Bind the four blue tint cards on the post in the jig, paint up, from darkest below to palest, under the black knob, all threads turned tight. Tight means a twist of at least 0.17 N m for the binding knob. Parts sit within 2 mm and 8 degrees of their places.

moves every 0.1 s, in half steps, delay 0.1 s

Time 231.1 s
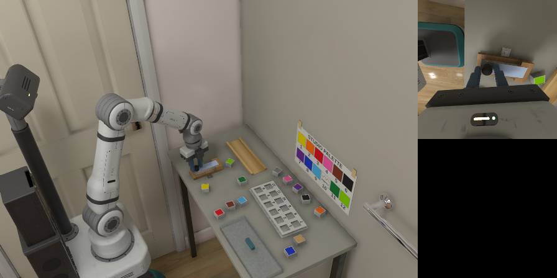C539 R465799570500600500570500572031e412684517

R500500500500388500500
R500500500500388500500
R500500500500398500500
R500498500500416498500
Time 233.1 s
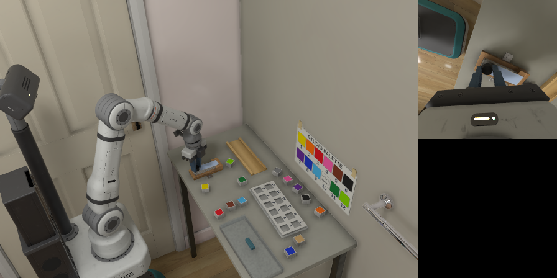C539 R465799569500600500564500577024e412684517

R500500502502614502500
R500500502502612502500
R500500502502612500500
R500500502500614500500
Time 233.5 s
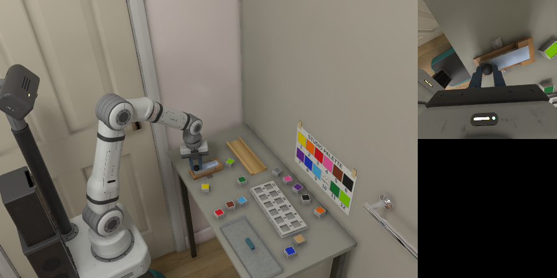C539 R465799569500600500600500504024e412684517

R500500500500614502500
R500500500502612502500
R500500500502612500500
R500500502500614500500
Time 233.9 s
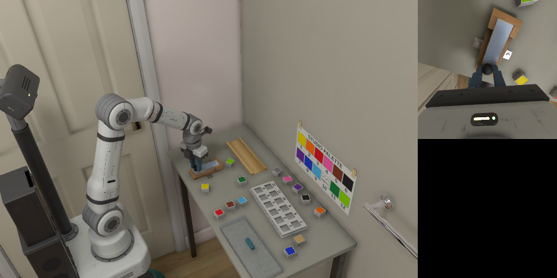C539 R464799569500600500570500429024e412684517

R500500502500614500500
R500500500500612500500
R500500500502612500500
R502500500502614500500
